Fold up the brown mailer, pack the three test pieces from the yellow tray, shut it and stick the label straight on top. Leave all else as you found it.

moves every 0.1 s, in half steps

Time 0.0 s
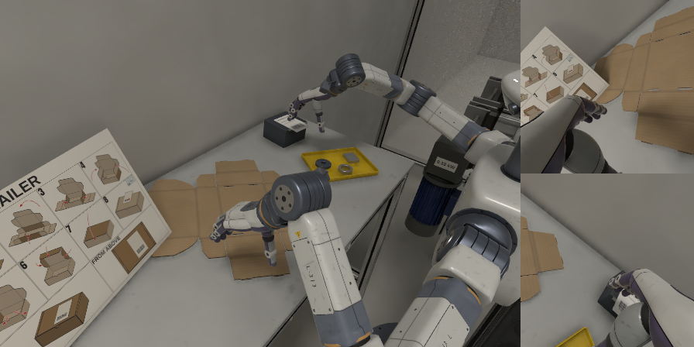C535 R547632508500600500422500563096t515488623i521606624m504606625r487607622l472604602e637613525 L502635376500600500578500437096t515512623i521394624m504394625r487393622l472396602e550638304

hold
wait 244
R500496500 L500496500
R500488500e500488500 L500488500e500488500
R500474500e500474500 L500474500e500476500
R500462500e500462500 L500462500e500462500
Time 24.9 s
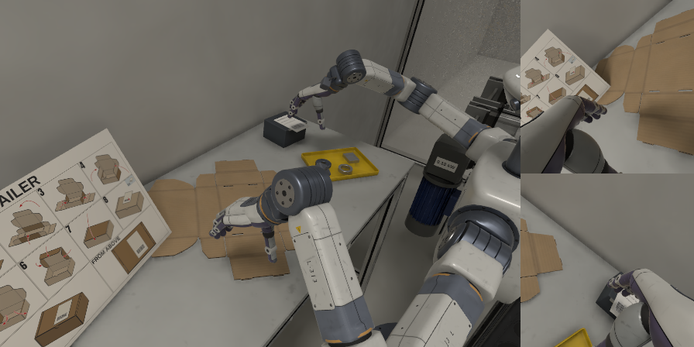C535 R547628508500600500422500563096t515488623i521606624m504606625r487607622l472604602e637610525 L502631376500600500578500437096t515512623i521394624m504394625r487393622l472396602e550635303

R500452500e499454498 L500450500e500450497
R500448500e499452498 L500448500e500444497
R500450500e499454498 L500450500e502450499
R500452500e500454500 L500454500e500454500
R500454500e500454500 L500454500e500454500
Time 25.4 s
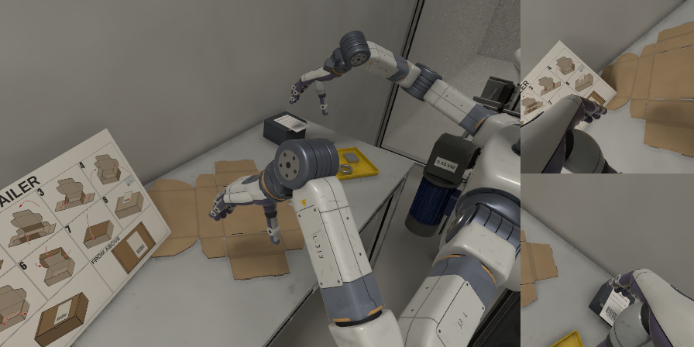C535 R547616508500600500422500563096t515488623i521606624m504606625r487607622l472604602e637599525 L502619376500600500578500437096t515512623i521394624m504394625r487393622l472396602e550623303

R500458500e500456500 L500458500e500458500
R500458500e500458500 L500458500e500458500
R500460500e500458500 L500460500e500460500
R500458500e500458500 L500458500e500458500
R500458500e500458500 L500458500e500458500
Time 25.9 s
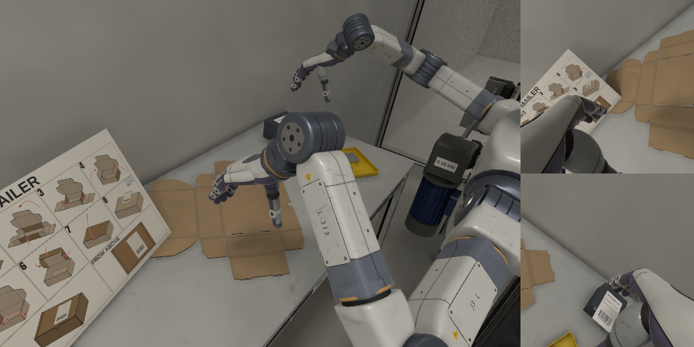C535 R547605508500600500422500563096t515488623i521606624m504606625r487607622l472604602e637588525 L502608376500600500578500437096t515512623i521394624m504394625r487393622l472396602e550612303

R500456500e500458500 L500456500e500458500
R500460500e500458500 L500458500e500460500
R500460500e501458502 L500460500e500460500
R500456500e501456502 L500456500e500456500
R500456500e501456502 L500456500e500458500
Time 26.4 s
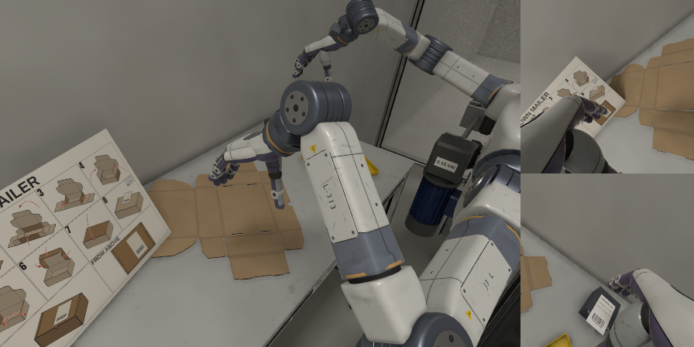C535 R547594508500600500422500563096t515488623i521606624m504606625r487607622l472604602e637577525 L502597376500600500578500437096t515512623i521394624m504394625r487393622l472396602e550601303

R500464500e501458502 L500462500e500466503
R500478500e501472502 L500478500e500482503
R500490500
hold
hold
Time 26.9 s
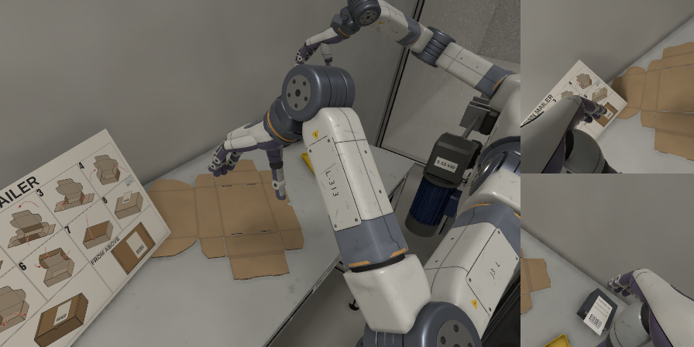C535 R547590508500600500422500563096t515488623i521606624m504606625r487607622l472604602e637571525 L502594376500600500578500437096t515512623i521394624m504394625r487393622l472396602e550597304

hold
hold
hold
hold
B500504499
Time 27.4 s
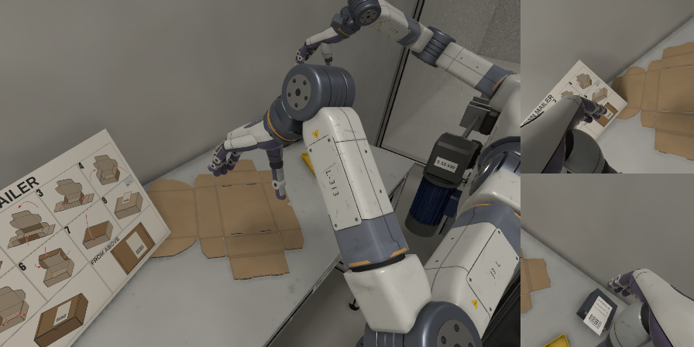C535 R547590508500600500422500563096t515488623i521606624m504606625r487607622l472604602e637571525 L502593376500600500578500437096t515512623i521394624m504394625r487393622l472396602e550597304

B500513497
B500524494
B500534491
B500543489
B499551487
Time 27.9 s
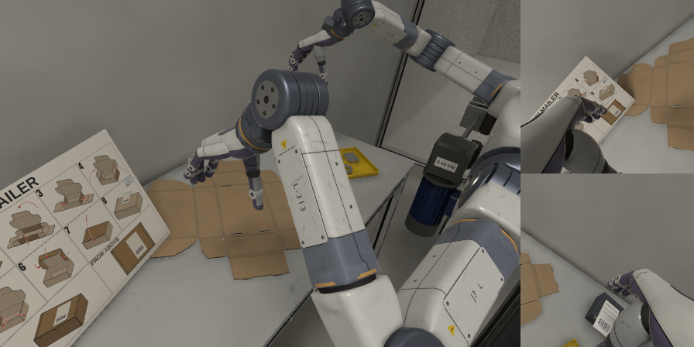C535 R540590498500600500424500565096t515488623i521606624m504606625r487607622l472604602e632571515 L491593368500600500576500435096t515512623i521394624m504394625r487393622l472396602e539596295

B499558485
B498563484
B497566483
B497566483
B495566483
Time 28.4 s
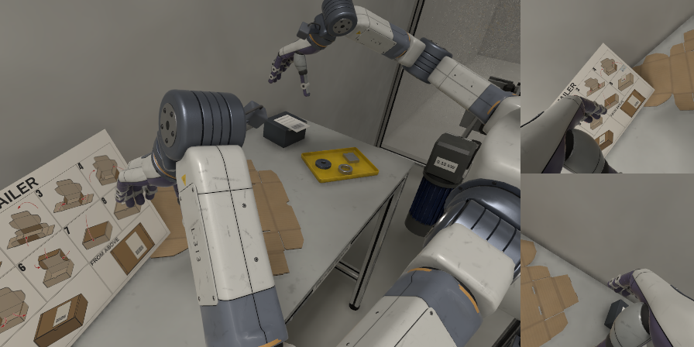C535 R525590477500600500428500570096t515488623i521606624m504606625r487607622l472604602e618571489 L468594350500600500572500430096t515512623i521394624m504394625r487393622l472396602e512596276

B494564484
B495561484
B494555485
B494548487
B495539490
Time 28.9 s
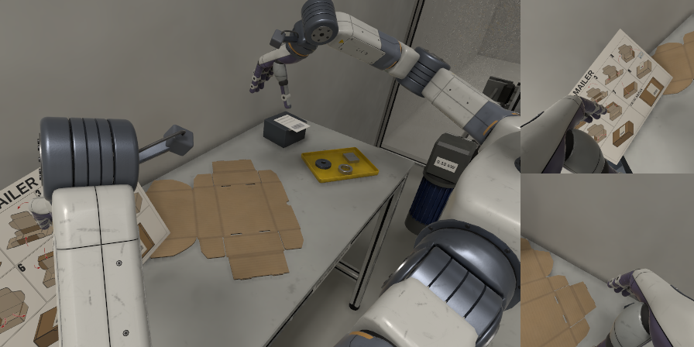C535 R512590459500600500432500573096t515488623i521606624m504606625r487607622l472604602e605571465 L448594335500600500568500426096t515512623i521394624m504394625r487393622l472396602e487596258

B496530493
B497520495
B498510497
hold
hold
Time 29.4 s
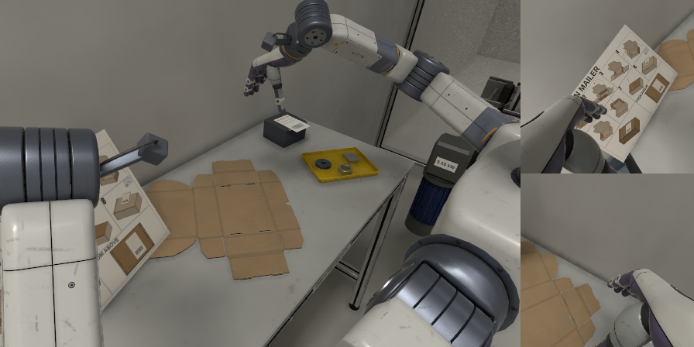C535 R509590454500600500433500574096t515488623i521606624m504606625r487607622l472604602e601571457 L444593331500600500567500426096t515512623i521394624m504394625r487393622l472396602e480597252

hold
hold
hold
L499500498
hold
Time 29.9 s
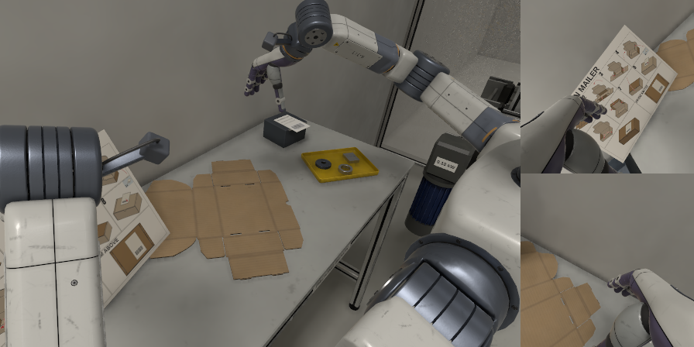C535 R509590454500600500433500574096t515488623i521606624m504606625r487607622l472604602e602571457 L444593331500600500567500426096t515512623i521394624m504394625r487393622l472396602e480596252

hold
hold
hold
hold
hold
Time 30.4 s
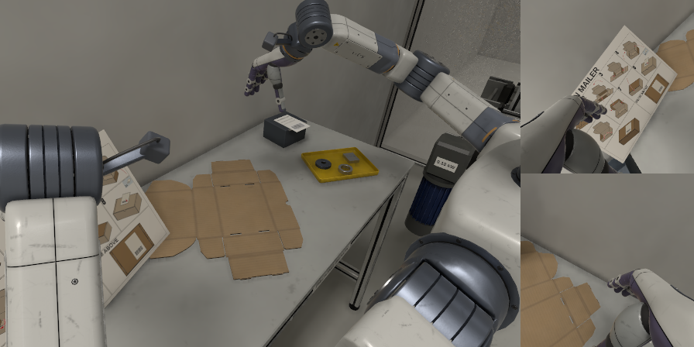C535 R509590454500600500433500574096t515488623i521606624m504606625r487607622l472604602e602571457 L444593331500600500567500426096t515512623i521394624m504394625r487393622l472396602e480596252

hold
hold
hold
hold
hold
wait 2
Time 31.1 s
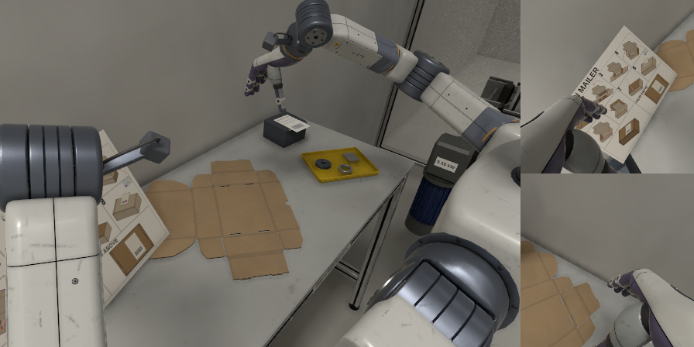C535 R510590455500600500433500574096t515488623i521606624m504606625r487607622l472604602e602571457 L444593332500600500567500426096t515512623i521394624m504394625r487393622l472396602e480596252

hold
hold
hold
hold
hold
hold
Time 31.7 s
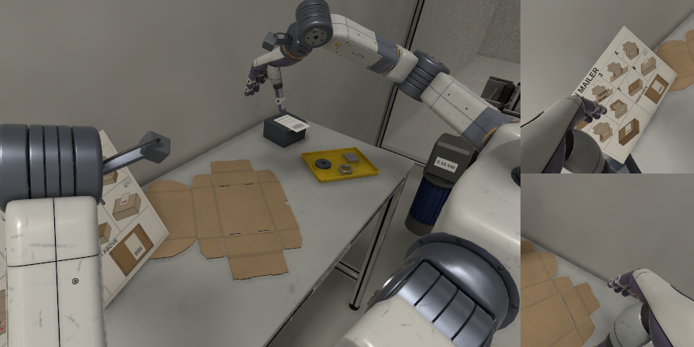C535 R510590455500600500433500574096t515488623i521606624m504606625r487607622l472604602e602571457 L444593332500600500567500426096t515512623i521394624m504394625r487393622l472396602e480596252

hold
Rt500498500i500503499m500501500
Rt500492496i500510495m500506497r500503499l500501499
Rt499484491i500517489m500513492r500510495l499506496
Rt501480487i500520485m500520486r500516490l498513490
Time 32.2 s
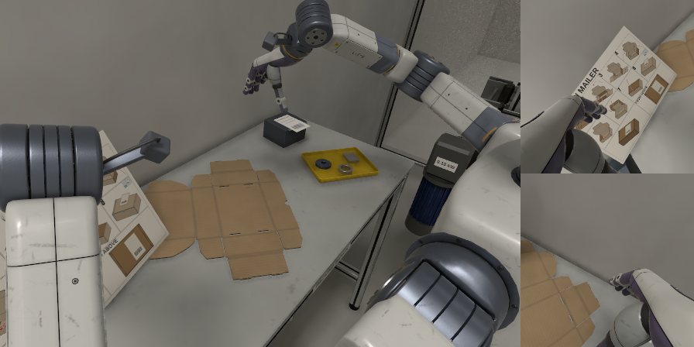C535 R510590455500600500433500574096t515480619i521614620m504612622r487610620l472605602e602571457 L444593332500600500567500426096t515512623i521394624m504394625r487393622l472396602e480596252

Rt500484488i500515488m500514489r500517487l498516486
Ri500509492m500511491r500511491l498515486
Rt499496496r500508493
Rt497499498r500505496l499506493
Rt500499499m500501499l499503496
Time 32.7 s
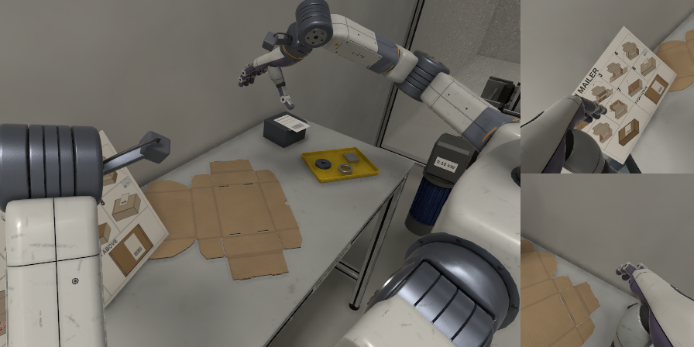C535 R510590455500600500433500574096t514464607i521630607m504630609r487629606l470623586e602571457 L444593332500600500567500426096t515512623i521394624m504394625r487393622l472396602e480596252

Rt501500499
R499502498
R498504494496500501500l500502497
R496508488491498502500
R495514484487496502500e504502502
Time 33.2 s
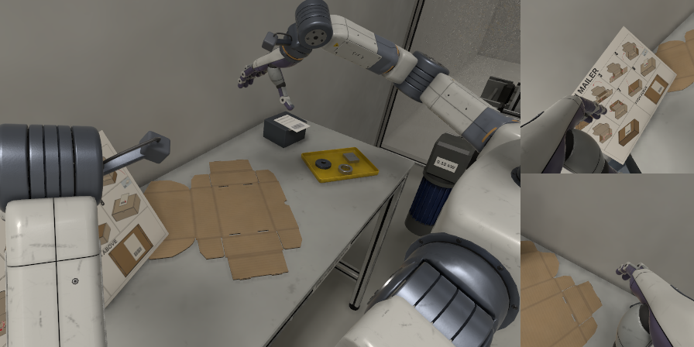C535 R509591453499600497433502574096t515464606i521630607m504630608r487631605l470623586e601572457 L444593332500600500567500426096t515512623i521394624m504394625r487393622l472396602e480596252

R492518476482496503500e507500502
R490520470478496504500e507500502
R488524461472496503500e501508502
R488526454468496504500e501508502
R486526448461496505500e504506502
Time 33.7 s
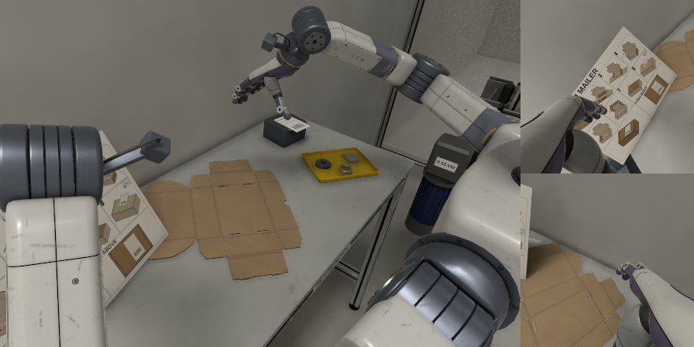C535 R506596444497597477430514570096t515464606i521630607m504630608r487631605l470623586e602573458 L444593332500600500567500426096t515512623i521394624m504394625r487393622l472396602e480596252

R487524442455496507500e508508504
R487518437449500506500e508510504
R489514433445502507500e509514506
R488506431439506506500e508512504
R485498434434508505500e508510504
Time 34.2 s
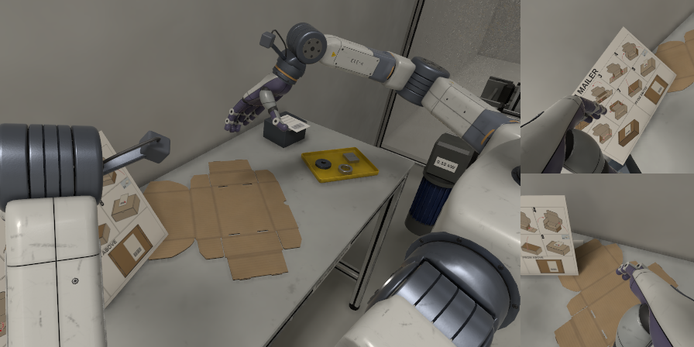C535 R503600427492578438429539558096t515464606i521630607m504630608r487631605l470623586e604575459 L444593332500600500567500426096t515512623i521394624m504394625r487393622l472396602e480596252

R485488436430512503500e508514504
R482478443426518501500e508512504
R481470452422522499500e511516504
R475462464418526497500e511516504
R472454479415530497500e512520506
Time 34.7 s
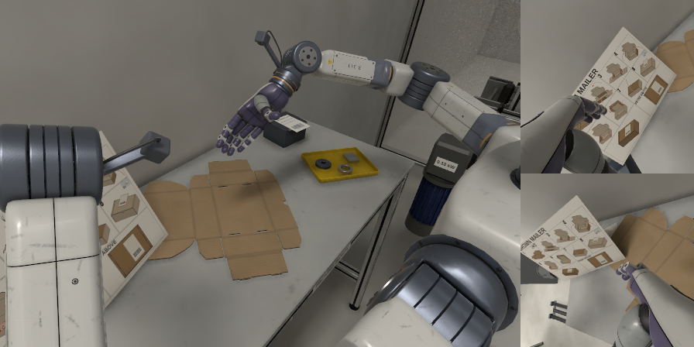C535 R498592412479525406436569533096t515464606i521630607m504630608r487631605l470623586e606578459 L444593332500600500567500426096t515512623i521394624m504394625r487393622l472396602e480596252

R465450494414534495500e511518504
R460450507411536492500e510514503
R456452518410538490500e504516502
R450456530410542488500e501514502 Le500498503
R449470541411546485500e500514500 Le500502503
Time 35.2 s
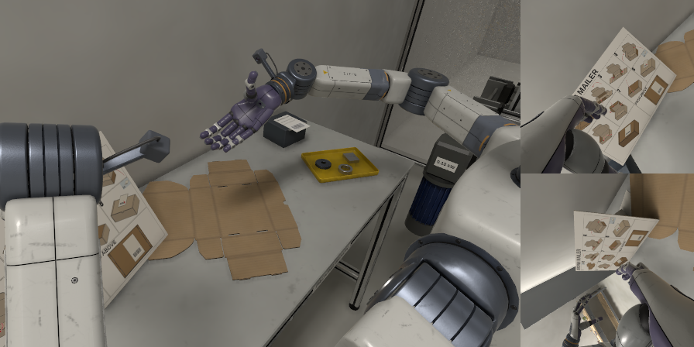C535 R486577415449459424445583492096t515464606i521630607m504630608r487631605l470623586e607582460 L444593332500600500567500426096t515512623i521394624m504394625r487393622l472396602e480596252

R448494554413550478500e499516498
R454518565415552471500e498516501
R459546571416552466500e497512500 Le500500500
R470574573420552460500
R483600568424552452500
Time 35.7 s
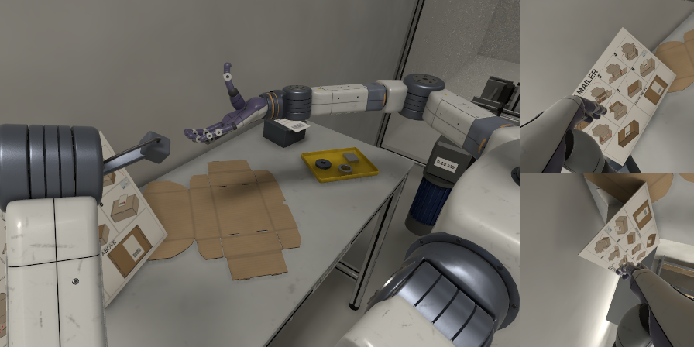C535 R474583433417445494453576455096t515464606i521630607m504630608r487631605l470623586e606586460 L444593332500600500567500426096t515512623i521394624m504394625r487393622l472396602e480597252

R496620561426552448500e493512498
R506626548426548445500e493514498
R513626533420544447500
R510608517412542454500
R502584506404542462500e474528489
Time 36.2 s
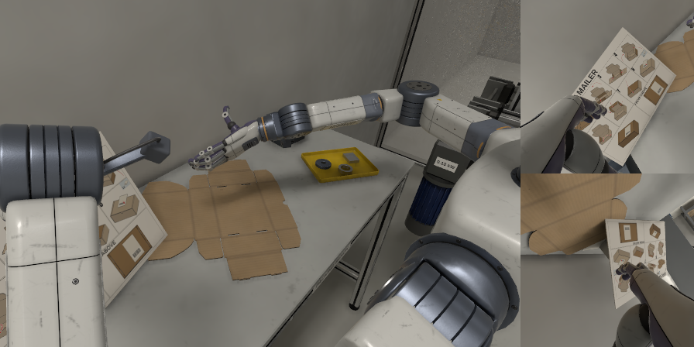C535 R475615446413502550459553426096t515464606i521630607m504630608r487631605l470623586e604590459 L444593332500600500567500426096t515512623i521394624m504394625r487393622l472396602e480597252

R494566492395542471500e472540486
R489554486392542476500e474542485
R489548486394542480500e476536485
R497550492402540476500
R509558496414538470500
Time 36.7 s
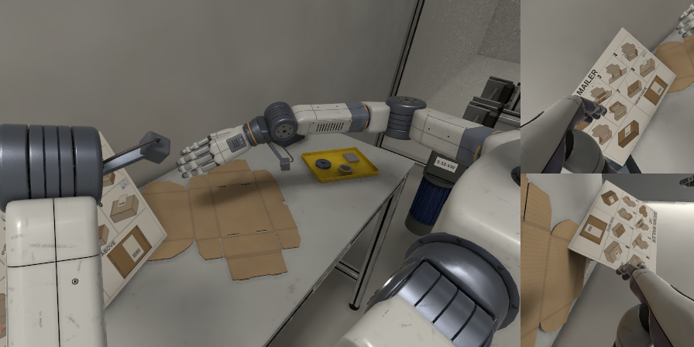C535 R474632444440566545435493424096t515464606i521630607m504630608r487631605l470623585e598599456 L444593332500600500567500426096t515512623i521394624m504394625r487393622l472396602e480597252

R523566500428534464500
R537574502439530459500
R548576507452526456500e500512497
R553570507461520459500e504500502
R553560507469516463500
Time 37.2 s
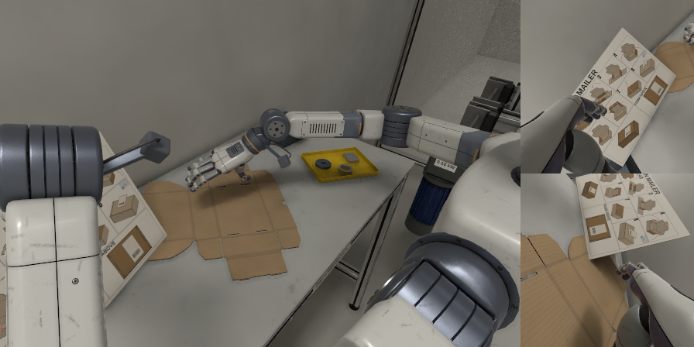C535 R485651443476596514414486450096t515464606i521630607m504630608r487631605l470624585e597603454 L444593332500600500567500426096t515512623i521394624m504394625r487393622l472396602e480597252

R548546507476512468500
R540534503482508473500
R528524501487506480500
R518516501492504486500
R510508500
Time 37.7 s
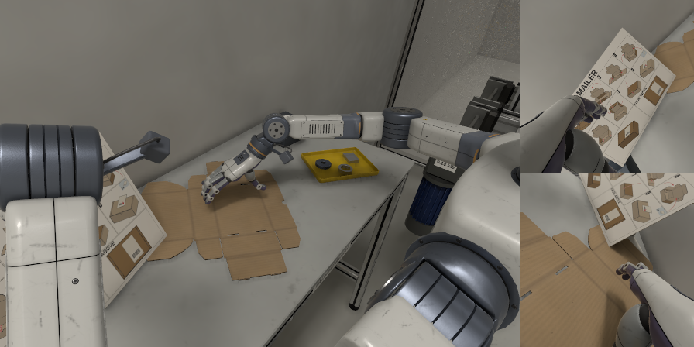C535 R495659444498600500409498458096t515464606i521630607m504630608r487631605l470624585e598604454 L444593332500600500567500426096t515512623i521394624m504394625r487393622l472396602e480597252

R504502499
hold
hold
hold
hold
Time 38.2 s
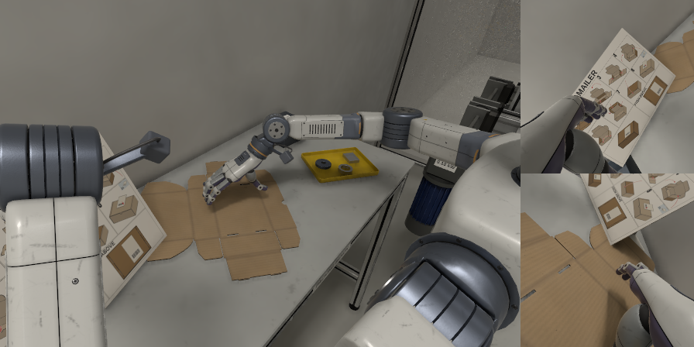C535 R495659444498600500409498458096t515464606i521630607m504630608r487631605l470624585e598604454 L444593332500600500567500426096t515512623i521394624m504394625r487393622l472396602e480597252

R500528500
R500552500499502498500
R500560500e493524490
R498546501
R500534500
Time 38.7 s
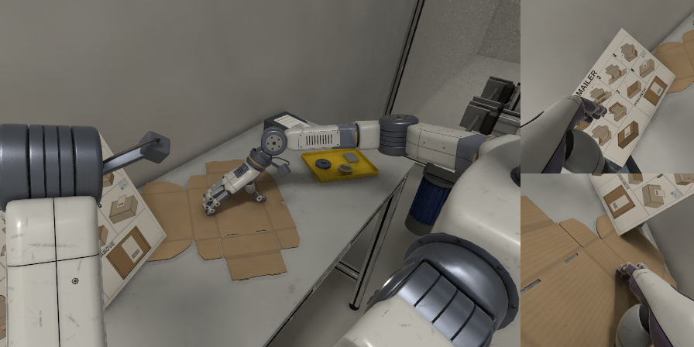C535 R495670444499600499409499459096t515464606i521630607m504631608r487631605l470624585e597609453 L444593332500600500567500426096t515512623i521394624m504394625r487393622l472396602e480597252

R500526500
R502522499
hold
R501520502t501501502
Ri500499500m500496503
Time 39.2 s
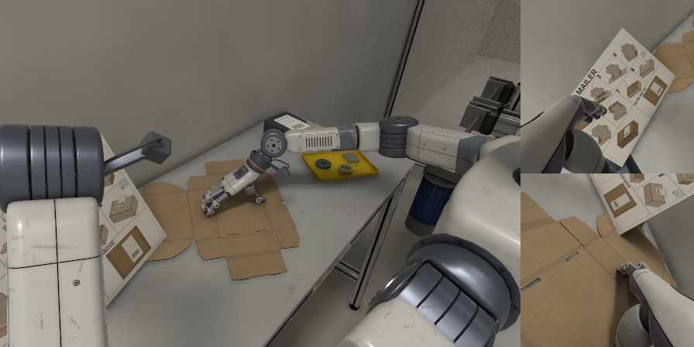C535 R495671444498600500409498459096t515463605i521630607m504634606r487631605l470624585e596610452 L445593331500600500567500426096t515512623i521394624m504394625r487393622l472396602e480597252

Rt501502503m500495504
Rm500494504
Rm500493504
R506520501m500493504
R516520501497504500500m500493504
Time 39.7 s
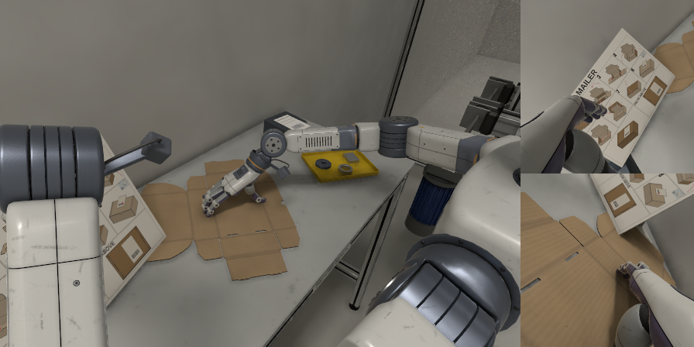C535 R495671443498600500409498459096t515463606i521630607m504632607r487631605l470624584e596610452 L445593331500600500567500426096t515512623i521394624m504394625r487393622l472396602e480597252

R530520503497510500500m500493505
R541520504499514498500t502502502m500493504
R546520505499516498500m500493504
R548520507499516498500
R546520505499516498500t504502502
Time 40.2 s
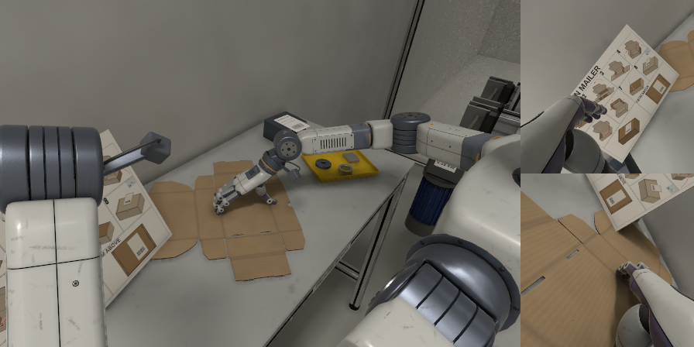C535 R503670444498600500405498470096t514464606i521629607m505631608r487631605l470624584e605609456 L445593331500600500567500426096t515512623i521394624m504394625r487393622l472396602e480597252

R544520505499516498500m500493504e548496514
R544520505499516498500m499493504e542494513
R535520503t504502502
Rm499494504
hold
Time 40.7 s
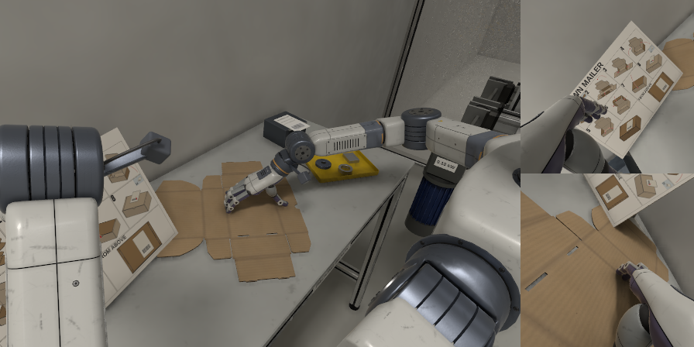C535 R509670444498600500403498477096t515463606i521629607m504629609r487631605l470624584e613607459 L445593331500600500567500426096t515512623i521394624m504394625r487393622l472396602e480597252

R507520502499502498500
Rm500495503
Rm500496503
Rt502503503
Rm500496502
R504520502
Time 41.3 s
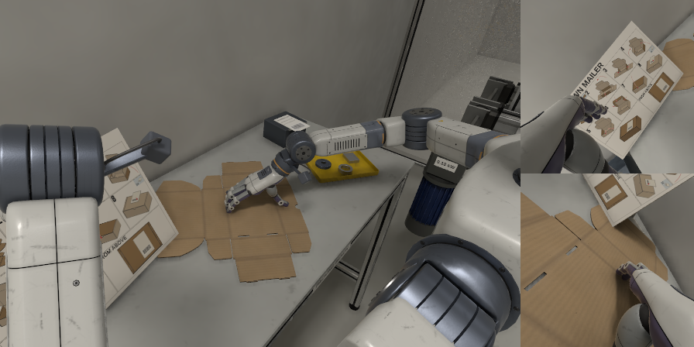C535 R510670444498600500403498478096t516463606i521629607m504629609r487631605l470624584e614607459 L445593331500600500567500426096t515512623i521394624m504394625r487393622l472396602e480597252

Rm500496502
Rt501503503m499497502
hold
hold
hold
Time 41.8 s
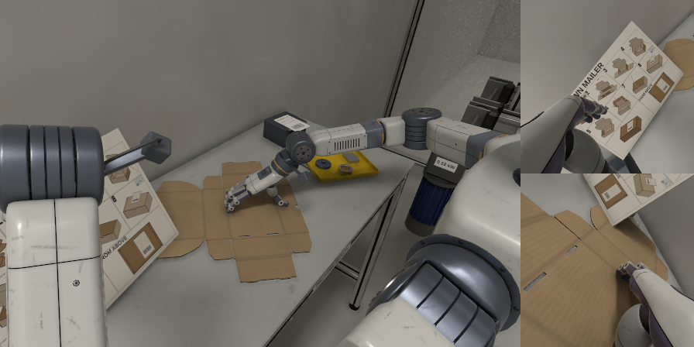C535 R510670444498600500403498478096t516463606i521629607m504629608r487631605l470624584e613606459 L445593331500600500567500426096t515512623i521394624m504394625r487393622l472396602e480597252

hold
Rt500503503m500498502
hold
Rt500504503
hold
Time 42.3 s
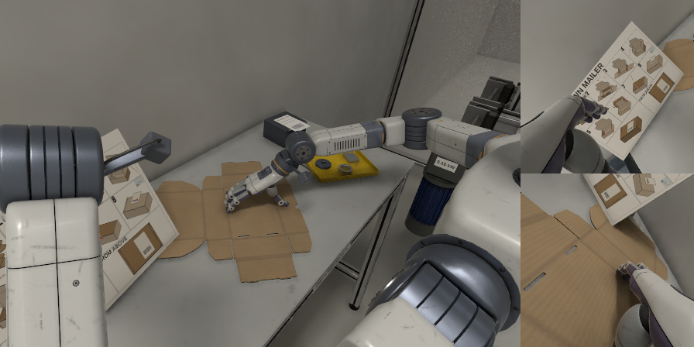C535 R510670444498600500403498478096t516463606i521629607m504630608r487631605l470624584e614606459 L445593331500600500567500426096t515512623i521394624m504394625r487393622l472396602e480597252

hold
Rm500498502
hold
Rm501499502
hold
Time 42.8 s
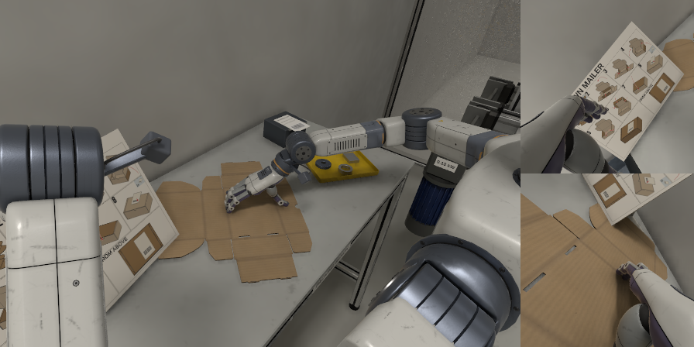C535 R510670444498600500402498478096t515463606i521629607m504630609r487631605l470624584e614606459 L445593331500600500567500426096t515512623i521394624m504394625r487393622l472396602e480597252

hold
hold
Rm500499501
hold
hold
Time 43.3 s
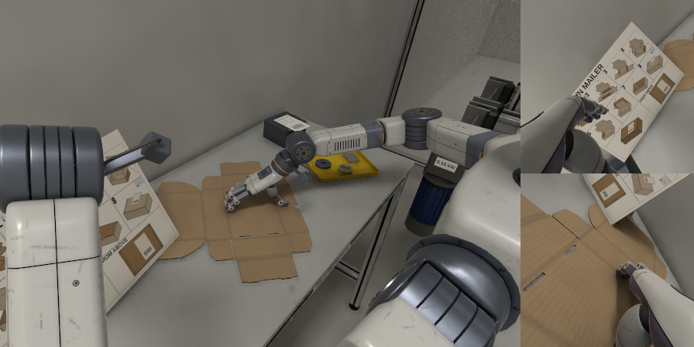C535 R510670444498600500402498478096t515463606i521629607m505630608r487631605l470624584e614606459 L445593331500600500567500426096t515512623i521394624m504394625r487393622l472396602e480597252

hold
Rm499499501
hold
hold
hold
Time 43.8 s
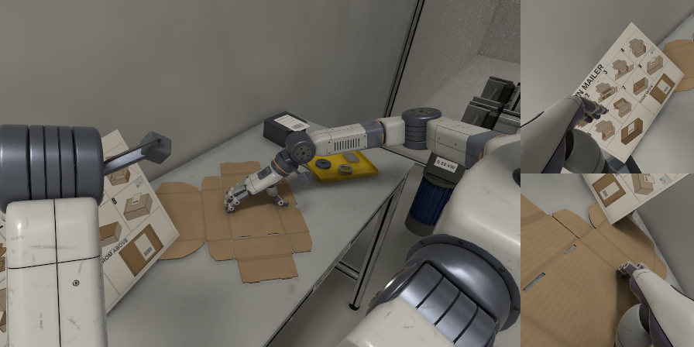C535 R510670444498600500402498478096t515463606i521629607m504631608r487631605l470624584e613606459 L445593331500600500567500426096t515512623i521394624m504394625r487393622l472396602e480597252

hold
hold
hold
hold
Rm500498502
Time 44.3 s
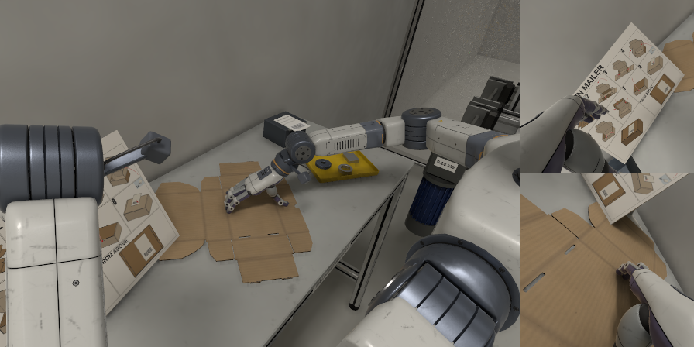C535 R510671444498600500403498478096t515463606i521629607m504631608r487631605l470624584e613606459 L445593331500600500567500426096t515512623i521394624m504394625r487393622l472396602e480597252

hold
hold
hold
Rt502503504
hold
hold
